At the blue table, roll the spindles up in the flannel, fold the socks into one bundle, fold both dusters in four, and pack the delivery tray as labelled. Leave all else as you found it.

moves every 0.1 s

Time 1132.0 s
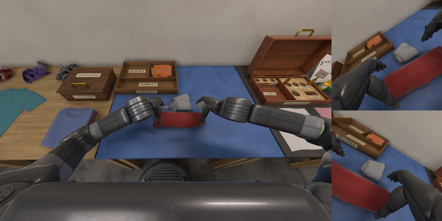C557 R543620323482598502503498600096t515488623i521606624m504606625r487607622l472604603e625573270 L493619321517598499495500400096t515512623i521394624m504394625r487393622l472396602e415609282 E500554

R503502491499500501500 L510503500500499499500e508501503
R502502492499500501500 L509502500500499499500
R501502494499500501500 L507502500500499499500
R500501496 L504502499
L501500500
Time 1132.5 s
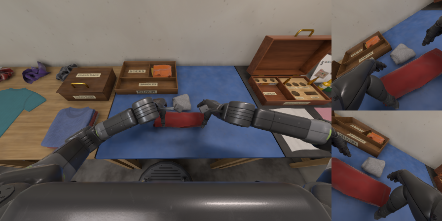C557 R544621319481598501503499600096t515488623i521606624m504606625r487607622l472604603e627572266 L498621321519598499497500400096t515512623i521394624m504394625r487393622l472396602e418610283 E500554

L499499500
hold
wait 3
R498499501 L498500500
hold
hold
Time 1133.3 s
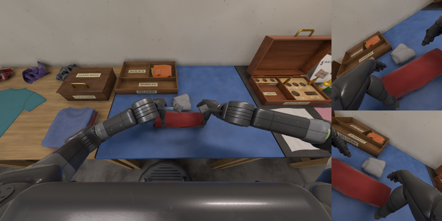C557 R544621320481598501503500600096t515488623i521606624m504606625r487607622l472604603e627572267 L497621321519598499497500400096t515512623i521394624m504394625r487393622l472396602e418610283 E500554

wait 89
Le497497502
Le490487510
Le485476518
Le484470521
Le485468521
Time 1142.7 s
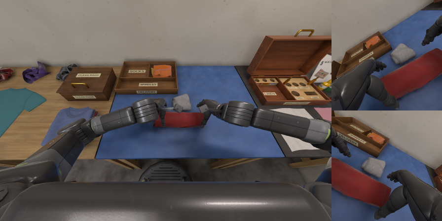C557 R544621320481598501503499600096t515488623i521606624m504606625r487607622l472604603e627572267 L497621321519598500497500400096t515512623i521394624m504394625r487393622l472396602e413602289 E500554

Le487467520
Le489466519
Le492465518
Le494465516
Le496473512
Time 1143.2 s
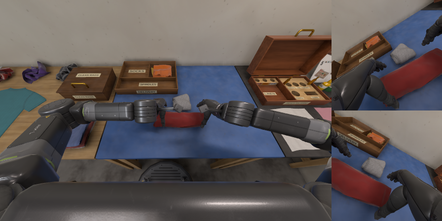C557 R544621320481598501503500600096t515488623i521606624m504606625r487607622l472604603e627572267 L497621321519598500497500400096t515512623i521394624m504394625r487393622l472396602e408583299 E500554

L499499499
L499499499
hold
hold
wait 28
R499501499 L499502499
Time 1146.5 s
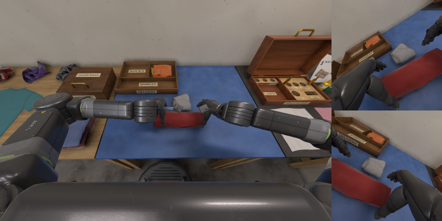C557 R544621320481598501503500600096t515488623i521606624m504606625r487607622l472604603e627572267 L497621321519598499497500400096t515512623i521394624m504394625r487393622l472396602e408580300 E500554

R499504499 L499504499
R499505500 L499505500
R499505500 L499505500
R499505500 L499505500
R499505499 L499505500
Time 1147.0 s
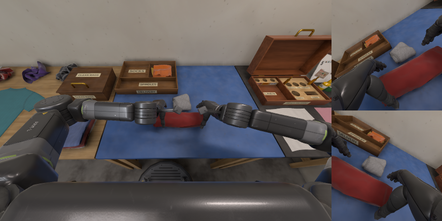C557 R544624320481598501503499600096t515488623i521606624m504606625r487607622l472604603e627573266 L497623321519598499497500400096t515512623i521394624m504394625r487393622l472396602e408582299 E500554

R499505499 L499505500
R500505500 L499505499
R500505500 L499505499
R499505500 L499505500
R499504500 L499505500
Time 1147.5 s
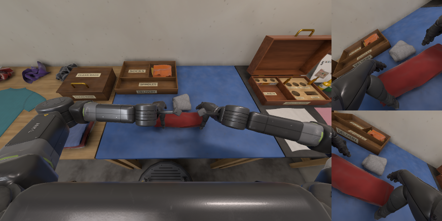C557 R544627320481598501503499600096t515488623i521606624m504606625r487607622l472604603e626575266 L497627321519598499497500400096t515512623i521394624m504394625r487393622l472396602e408583298 E500554

R499505500 L499505500
R499505499 L499505499
R499505499e499499502 L499505499
R499504500 L499505500
R499504500499500500500 L499505500
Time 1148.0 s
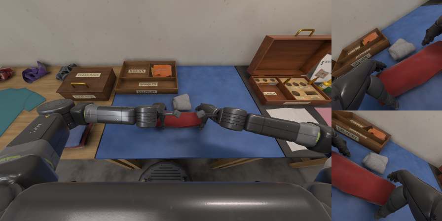C557 R544630320481598501503499600096t515488623i521606624m504606625r487607622l472604603e626575266 L497630321519598499497500400096t515512623i521394624m504394625r487393622l472396602e407585297 E500554

R499505500 L500505500
R499505500 L500505500e499499500
R499505499 L499505500500500499500
R499505499 L499505499
R500505500 L499505499
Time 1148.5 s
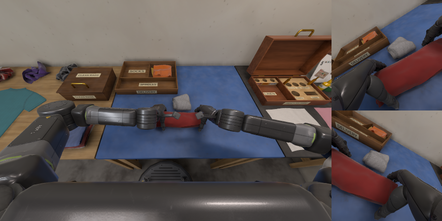C557 R544633320481598500503501600096t515488623i521606624m504606625r487607622l472604603e626576266 L497633321519598499497500400096t515512623i521394624m504394625r487393622l472396602e407586297 E500554

R500502500
hold
L499500499
hold
hold
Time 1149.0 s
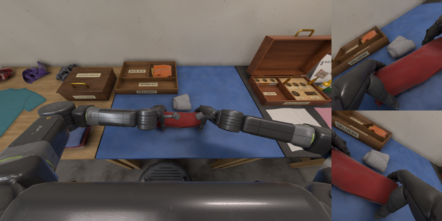C557 R544634320481598500503501600096t515488623i521606624m504606625r487607622l472604603e626577266 L497634321519598499497500400096t515512623i521394624m504394625r487393622l472396602e407586296 E500554

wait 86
Rt500503501i500497501r500499500l500499501 Li500501500m500501500r500501500
R499500500t500511502i500491501m500494500r500494500l500495503 L499499501t500495501i500506501m500506500r500507500l500504502
R499500501t500516501i500486501m500488500r500488500l500491505 Lt500489501i500511501m500512500r500512500l500508504
R499499501i500488500m500488500r500489500l500492504 L499499501t500488501i500509500m500512500
Rt500510500i500489500m500488500r500489500l500491504 L500499501t500487500i500506499m500512500r500510499
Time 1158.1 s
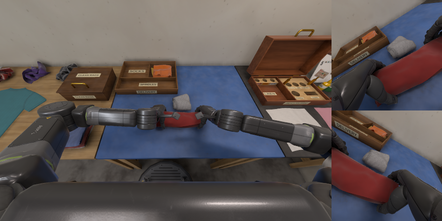C557 R544634320481598500503501600074t515503624i521591625m504595625r487595622l472595607e626577266 L497634322519598499497500400079t515501624i521407626m504406625r487404622l472403606e407586296 E500554

R499499501t500505500i500490500m500488500r500489500l500491503 L500499501t500488500i500507499m500512500r500511500l501505503
Rt500507500i500495500m500489500r500489500l500490502 L499499501t500489500i500510500m500511500r500511500l501510503
R499499500501500499500i500496500m500495500r500496500l500495500 L499499501t500494500i500509500m500505500r500505500l501512503
R499498500i500497500m500497500r500496500l500498500 L499499501t500496500i500504500m500503500r500505500l500505501
R499499500i500498500m500499500r500494500l500496500 Lt500498500i500499500m500501500r500505500l499503499
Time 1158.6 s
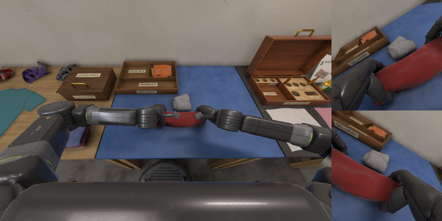C557 R544634321481598501503500600060t515509624i521584626m504584625r487584622l472585609e625577267 L497634322519598499497500400060t515491624i521416626m504416625r487416622l474417611e407586297 E500554

R499499501t500507500i500496500m500497500 L499499501t500494500i500501500m500502500r500505500l499501498
Rt501512499i500493499m500496499l500496500 Lt500489499i500504499m500504499r500504500
R499498501r500496500 L499499501t501488499i500505499l499501499
Rt500513499m501496499l500499500 L500499501t501488499i500506500m500505499r500502500
R499498501i500493500r501496499l500498500 Lt501488499m500506499r500502500l500502500
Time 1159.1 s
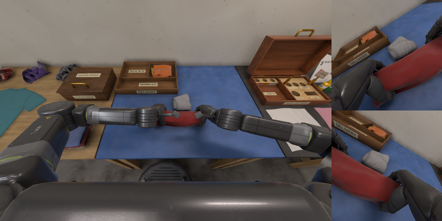C557 R544634322482598501503500600059t516509624i521583625m504583625r487581622l473580609e625577267 L497634323519598499497500400059t515489624i521416625m504415625r487421622l472419609e407586296 E500554

Rm500495500
hold
R499499499r500498500 Lt501488499
Rt500511500i500495500
Rt500509500i500496500l500499500 L499499500t501489499
Rt500508500m500497500
Rt500507500i500496500
hold
Lt501490500
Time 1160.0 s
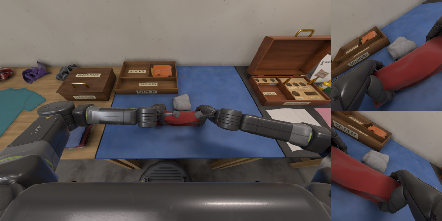C557 R544634322481598501503500600058t515509625i521582626m504582626r487580622l473578609e625577267 L497634323519598499497500400058t515489624i521416626m504416625r487422622l473420609e407586297 E500554

Rt500508500
Li500505500
Rt500509499
hold
Lt501489499
Lt501488499i500506500
Rt500507500
Rt500506500i500497500
Rt500505500m500498499
Ri500498500
Rt500506500
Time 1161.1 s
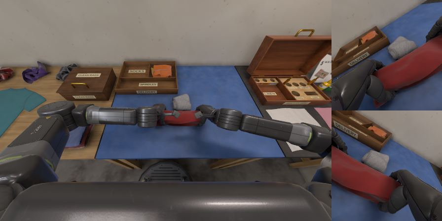C557 R544634322481598501503500600058t515509624i521582626m504582625r487580622l473578609e625577267 L497634323519598499497500400058t515489625i521417626m504416625r487422622l473420609e407586297 E500554

Rt500510500i500495500m500497500 L500498499
R500498499t500514499i500493499m500496499 L500498499500499501500
R500498499500500501500 L500497499t501488499
hold
hold
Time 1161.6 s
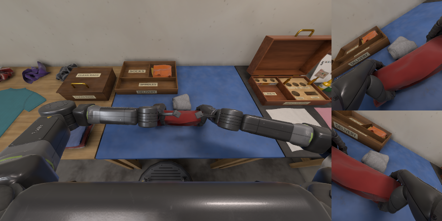C557 R544634322480598501503500600057t515510624i521582625m504582625r487580622l473578609e625577266 L497634323519598499497500400058t515489625i521417626m504416625r487422622l473420609e408586297 E500554

Rt501514499
hold
hold
hold
hold
R499498499
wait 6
L500498499
R499496499 L500496499
R499494499 L499494499
R499493499499500499500 L499494499
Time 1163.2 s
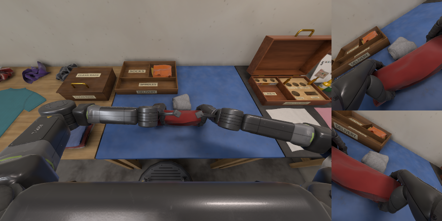C557 R544633322481598501503500600057t515510624i521582625m504582625r487580622l473578609e625577266 L497633323519598499497500400058t515489625i521417626m504416625r487422622l473420609e408585297 E500554

R499494499 L499494500
R499494500 L499494500501501499500
R499494500 L499493500
R499493499 L499493500
R499493499 L499494499
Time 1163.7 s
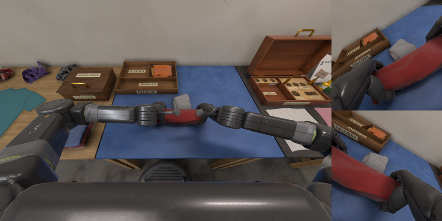C557 R544630321481598500503501600057t515510624i521582625m504582625r487580622l473578609e625576267 L497630323519598500496500400058t515489625i521416626m504416625r487422622l473420609e407584297 E500554

L500496499
hold
hold
L499498499
hold
R499498499
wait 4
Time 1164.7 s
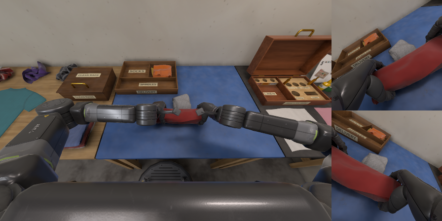C557 R544629322481598500503500600057t515510624i521582625m504582625r487580622l473578609e626575267 L497629323519598500496500400058t515489625i521416626m504416625r487422622l473420609e407584298 E500554

R499494500 L499494500
R499488500 L499489500
R498486500 L498487500
R497487500 L497487500e499491504
R496488501 L496488501
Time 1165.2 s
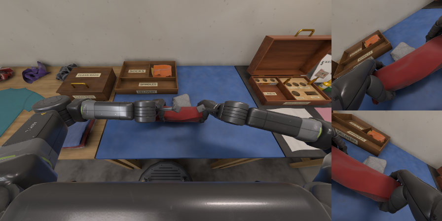C557 R543624322481598500503500600057t515510624i521582625m504582625r487580622l473578609e626574268 L497624324519598500497501400058t515489625i521416626m504416625r487422622l473420609e407581299 E500554

R496488502 L496489502
R496490502 L496490502
R496491502 L496490502500499500500
R495491502501499500500 L495492502
R494492504 L494492504
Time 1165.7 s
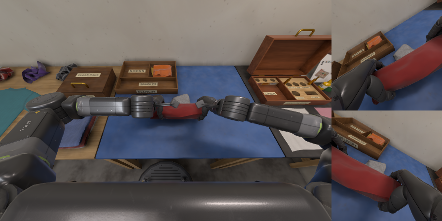C557 R541619323481598501503500600057t515510624i521582625m504582625r487580622l473578609e624573271 L494620325519598500497500400058t515489625i521417626m504416625r487422622l473420609e405578299 E500554

R492493506 L493493506
R491493508 L491493508
R490493509 L490493509
R489493510 L489493510
R488494511e490499515 L488494511
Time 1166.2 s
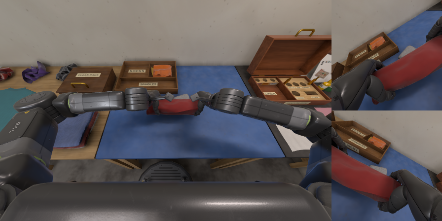C557 R536616329481598501503500600057t515510624i521582625m504582625r487580622l473578609e620574277 L490616330519598500497500400058t515489625i521416626m504416625r487422622l473420609e401576297 E500554

R488494511 L488495511
R487495512 L487495511
R487495513 L487495512
R487496513 L488496513
R488497512 L488497512500499500500
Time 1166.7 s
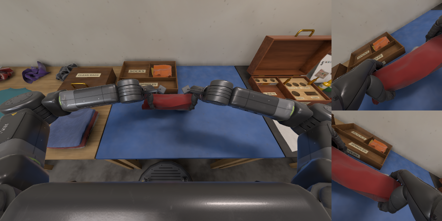C557 R530615336481598501503500600057t515510624i521582625m504582625r487580622l473578609e614575284 L483615337519598499498500400058t515489625i521416626m504416625r487422622l473420609e396573295 E500554

R488498512500499500500 L488497512
R487497512 L488497512e491493496
R487497513 L487498513
R486498514 L486498514
R485499515 L486498515
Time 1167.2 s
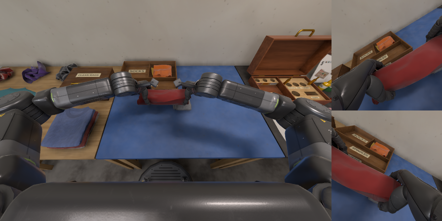C557 R523615343481598500502500600057t515510624i521582625m503582625r487580622l473578609e607576291 L476615344519598499498500400058t515489625i521416626m504416625r487422622l473420609e392571292 E500554

R485498516 L485498515501499500500
R485498516 L485498515
R485498516 L486498516
R486498516e485497512 L486497516
R486498516500499500500 L486498516
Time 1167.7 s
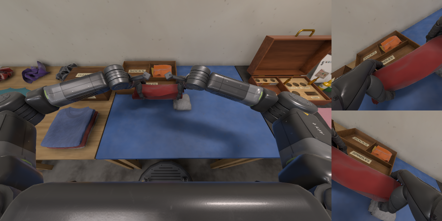C557 R515614352481598500502500600057t515510624i521582625m503582625r487580622l473578609e598576297 L469614353519598500499500400058t515489625i521416626m504416625r487422622l473420609e389569290 E500554

R486498516 L486498516
R487498516 L487498516
R488498516 L488498515
R488498515 L488498514e500495501
R489498514 L489498514501499500500
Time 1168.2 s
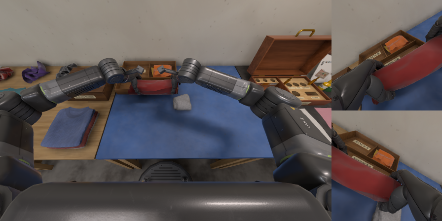C557 R508614361481598500501500600057t515510624i521582625m503582625r487580622l473578609e590576302 L462614362519598500499500400058t515489625i521416626m504416625r487422622l473420609e388568289 E500554

R490498514 L490498514
R492499513 L492499513
R493499512 L493498512
R493499512501499500500 L493499511
R493499512 L493499511
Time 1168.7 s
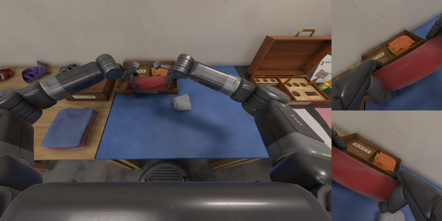C557 R504614368482598500500500600057t515510624i521582625m503582625r487580622l473578609e583575305 L457615368519598500500500400058t515489625i521416626m504416625r487422622l473420609e389567290 E500554

R493499511 L493499511
R493500511 L493499511
R493500511 L494500511500499500500
R494500511 L494501511
R495501511 L495501511
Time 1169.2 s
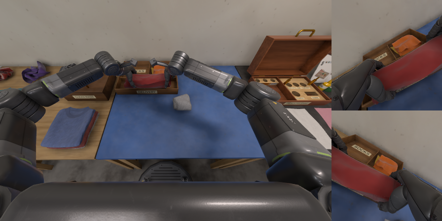C557 R500615375482598500500500600057t515510624i521582625m503582625r487580622l473578609e577575308 L453616375519598500500500400058t515489625i521417626m504416625r487422622l473420609e390567291 E500554

R495501510e490496504 L495501510
R495501510 L495501510
R496501509 L495500509
R496502509 L496501509
R497502509 L497501509
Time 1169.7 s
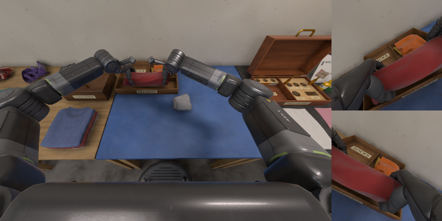C557 R497617381482598500500500600057t515510624i521582625m504582625r487580622l473578609e571574309 L450617381519598500500500400058t515489625i521416626m504416625r487422622l473420609e392568293 E500554

R497502509r501498500 L497502509
R498501508500499501500 L498501508
R499500504 L499500504
Le502497502
hold
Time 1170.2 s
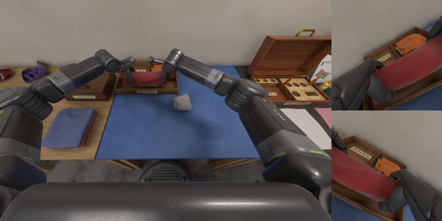C557 R496618384481598500499500600057t515510624i521582625m504582625r487579622l473578609e568574310 L449618384519598500500500400058t515489625i521416626m504416625r487422622l473420609e394568294 E500554

hold
R501499499
hold
L502499499
L503498499
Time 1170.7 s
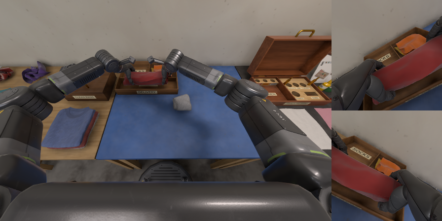C557 R496619384481598500499500600057t515510624i521582625m504582625r487579622l473578609e568574310 L449619384519598500500500400058t515489625i521416626m504416625r487422622l473420609e394568294 E500554

hold
hold
hold
R500502498 L502502498
R500505498 L502505498
R500507498 L502507498
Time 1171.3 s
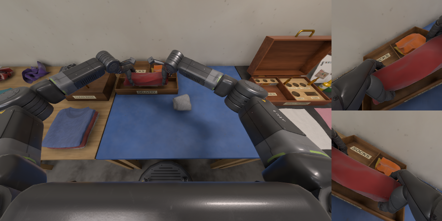C557 R496620384481598500499500600057t515510624i521582625m503582625r487579622l473578609e568575309 L449620384519598500500500400058t515489625i521416626m504416625r487422622l473420609e394569294 E500554

R501507498500500500500 L502506499
R501507498 L502506499
R500506498 L502506499
R500506498500500500500 L501506498
R500507498 L501506498i500506499
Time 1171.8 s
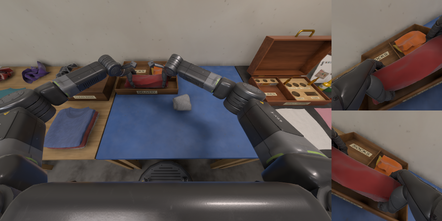C557 R496624384481598500500500600057t515510624i521582625m503582625r487579622l473578609e568577309 L450624384519598500500500400058t514489625i521416626m504416625r487422622l473420609e395571294 E500554

R501507498 L501506499
R501506498 L502506499
R501503498
Lm501506500r500501500
hold
hold
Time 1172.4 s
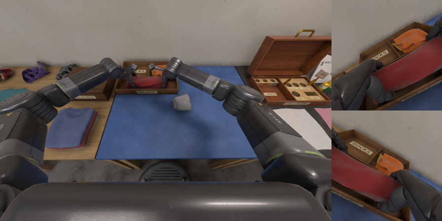C557 R496627383481598500500500600057t515510624i521582625m503582625r487579622l473578609e567578308 L450627383519598500500500400058t514489624i521417625m504416626r487422622l473420609e395572294 E500554

hold
Lt502487499
hold
R501500499 L501499499
R501501499 L501501499
R501503499 L501503499500500501500
R501504499 L501503499
R501504498 L501503498
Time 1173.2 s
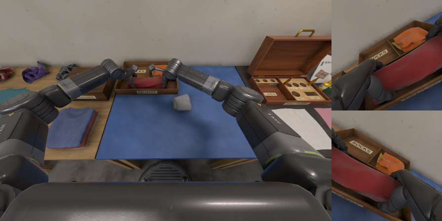C557 R496629384481598500500500600057t515510624i521582625m503582625r487580622l473578609e567579308 L450629383519598500500500400058t514489625i521417625m504416626r487423622l473420609e396573294 E500554

R501504498 L501503498
R501498498m501495500 L501498499l500501500
L501497498i500507500m500507499
hold
hold
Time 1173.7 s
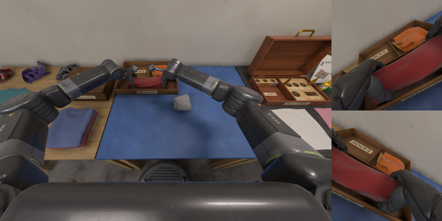C557 R496629383481598500500500600057t515510624i521582625m504582626r487580622l473578609e567579308 L450629383519598500500500400058t514488625i521416625m504416626r487423622l473421609e396573294 E500554

hold
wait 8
R501499499 L501499501
R501501500 L501500501499500499500
R501502500 L501500500
R500502499501500500500 L501500500
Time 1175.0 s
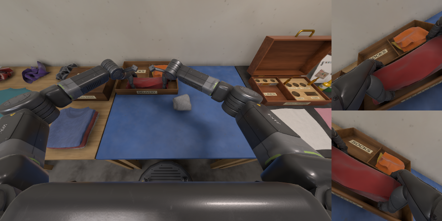C557 R496630384481598500500500600056t516511624i521582625m504582626r488579622l473578609e567580308 L450630384520598499500499400058t514488625i521416625m504416626r487423622l473421609e396573294 E500554

R500501498m500495499r500498499l500499500 L501501499
R500502498 L501501499
R501502498i500492500 L501501498
R501503498 L501502498
R500503498 L501503499
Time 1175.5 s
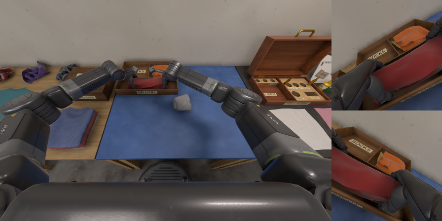C557 R496631384481598500500500600056t515511624i521582625m504582626r487579621l473577609e567580307 L450631384520598499500499400058t514489625i521416625m504416626r487423622l473421609e396574294 E500554

R500503498 L501502499
R501498499 L501498499
R501497498
hold
hold
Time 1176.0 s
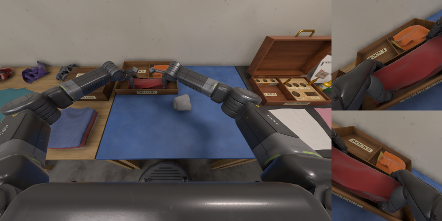C557 R496632384481598500500500600056t515511624i521582625m504582626r487579621l473577609e567581307 L450632384520598499500499400058t514489625i521417625m504416626r487423622l473421609e397574294 E500554

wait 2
R500498498 L501497499501500501500
R500499498500501501500t500511499i499494499m500496499r501500500l500502500 Lt501489499i500505500m500505499r500499500l500499500
Rt500504500i499499500m500500499r500504500l500506500 Lt501496500i500501500m500501499r500495500l500497501
Rt500498500i500503500m500504500r500507500l500511500 Lt501502500i500498500m500498499r500491500l500492501
R500499499500500500500t500496500i500504500m500504500r500507500l500507500 Lt501504500i500497500r500492500l500494500
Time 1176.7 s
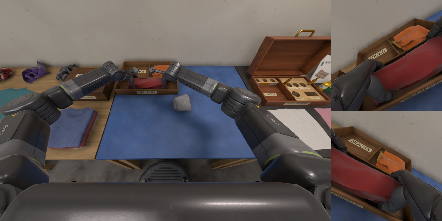C557 R496632384480598500500500600057t515511625i521584625m504584625r487583621l472583610e567581307 L450632384519598500500500400059t515490625i521416626m504416625r487418622l473417610e396574294 E500554

Rt501495500i500503500m500503500 Lm500497500l500496500
R500498498t501495500i500502500l500502500 Lt501504500l500497499
R500497498t501495500m500503500 L500497499m499496500r500499500
Rt501494499 Lt501504500
R501496499t501493499i500499500 L501496499t501505499m499495500
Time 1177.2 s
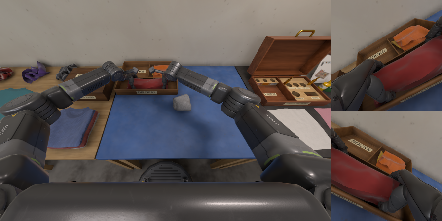C557 R496632384480598500500500600061t515510625i521587625m504585625r487587621l472589609e566581307 L450632384519598500500500400061t514491625i521414626m504416625r487414622l473414610e396574294 E500554

R501495499 L501495499l499498499
R501494499t501492499m500504499 L501495499m500494500
L501495498t502506499m500494499l499498499
R502495499t501492499m500506499 L501495498m500493499l499496499
L501495499t502507499
